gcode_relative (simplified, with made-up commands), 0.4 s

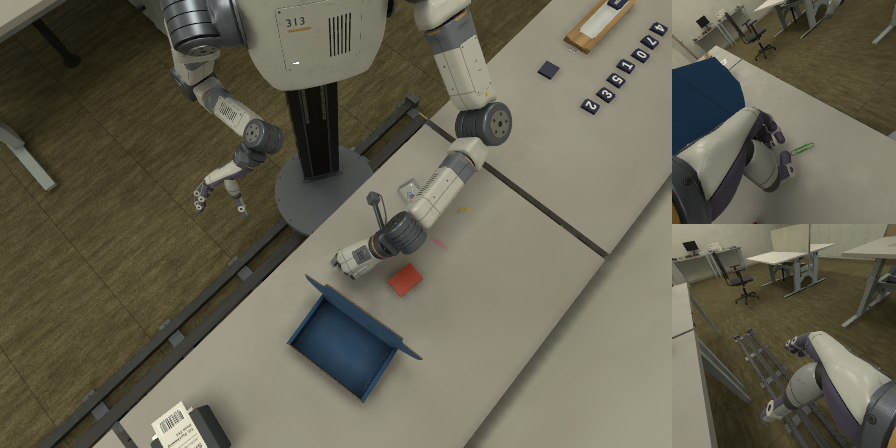R 290 -318 115, 64 -27 -72, -39 -92 0, 96, tips 15 -12 123, 21 106 124, 4 106 125, -13 107 122, -28 104 102. L 475 -39 44, -16 -6 -99, -21 98 -2, 5, tips 17 -33 106, 18 -61 108, 7 -43 74, -10 -40 66, -21 -39 59. Base. Camera 712 -118 1013, -33 7 -94, 26 96 -2

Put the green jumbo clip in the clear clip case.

T2 G91 G1 X-13.2 Y-9.3 Z-43.5 A0.0 B0.1 C-0.8 S4.9
